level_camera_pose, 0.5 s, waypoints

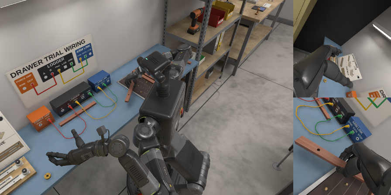R -122 1111 1209, -2 100 -8, -99 -1 16, 22, tips 15 27 124, 21 63 126, 4 63 125, -12 63 122, -28 59 109. L -319 686 433, -81 14 57, 56 -9 82, 96, tips 15 12 123, 21 -106 124, 4 -106 125, -13 -107 122, -28 -104 102. Base. Camera 1994, 0 71 70, 100 0 0
R470778552498600492401499516022t500500500i500500500m500500500r500500500l500500500 L420672358419514557556491582096t500500500i500500500m500500500r500500500l500500500 B500500500

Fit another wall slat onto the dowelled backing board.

R474777559493600494429499570007t500523492i499485495m501495499r500496499 L420671358419514557556491582096
